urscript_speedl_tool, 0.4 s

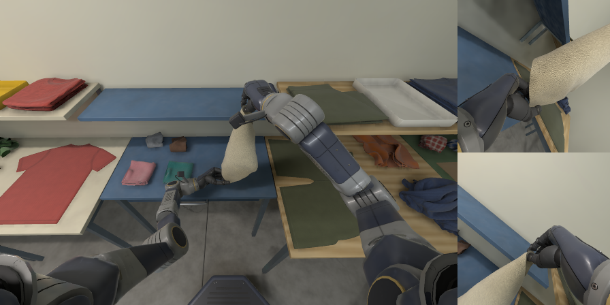R 55 294 451, -15 82 55, -21 -57 79, 0, tips 15 41 125, 22 55 127, 1 50 125, -12 47 122, -28 49 110. L -3 637 409, 95 0 -31, -31 0 -95, 12, tips 15 -33 124, 21 -58 126, 4 -61 125, -13 -60 122, -27 -61 109. Base. Head 0 48. Camera 1567, 0 75 67, 100 0 0

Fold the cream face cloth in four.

speedl(in_tool([0.000, 0.000, 0.000, 0.00, 0.00, 0.00]), a=5) # right
rq_move(255) # right
set_thumb([0.000, 0.000, 0.000]) # right
set_index([0.000, 0.000, 0.000]) # right
set_middle([0.000, 0.000, 0.000]) # right
set_ring([0.000, 0.000, 0.000]) # right
set_little([0.000, 0.000, 0.000]) # right
speedl(in_tool([0.000, 0.000, 0.000, 0.00, 0.00, 0.00]), a=5) # left
rq_move(255) # left
set_thumb([0.000, -0.016, 0.000]) # left
set_index([0.000, 0.018, -0.002]) # left
set_middle([0.000, 0.012, 0.000]) # left
set_ring([0.000, 0.015, 0.000]) # left
set_little([-0.001, 0.019, 0.000]) # left
set_base([0.000, 0.000, 0.000])
set_head([0.00, 0.00])
